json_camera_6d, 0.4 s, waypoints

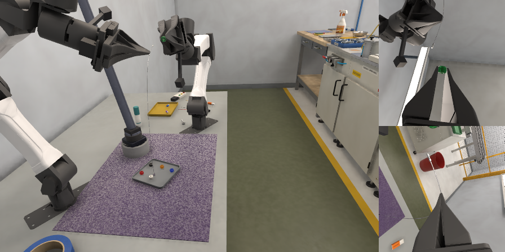R -100 -169 547, 93 29 24, 38 -73 -57, 0. L -64 -227 634, -32 -9 -94, 93 -23 -29, 13. Camera 487, -7 -89 -44
{"right": {"position": [-0.100, -0.169, 0.547], "rotation": [-0.012, -0.617, 0.787, 0.380, -0.731, -0.568], "gripper": 0.000}, "left": {"position": [-0.064, -0.227, 0.634], "rotation": [0.187, 0.970, -0.154, 0.929, -0.225, -0.293], "gripper": 0.013}}

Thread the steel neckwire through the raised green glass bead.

{"right": {"position": [-0.102, -0.162, 0.529], "rotation": [0.089, -0.713, 0.696, 0.350, -0.632, -0.692], "gripper": 0.000}, "left": {"position": [-0.077, -0.222, 0.617], "rotation": [0.184, 0.964, -0.194, 0.913, -0.240, -0.329], "gripper": 0.010}}
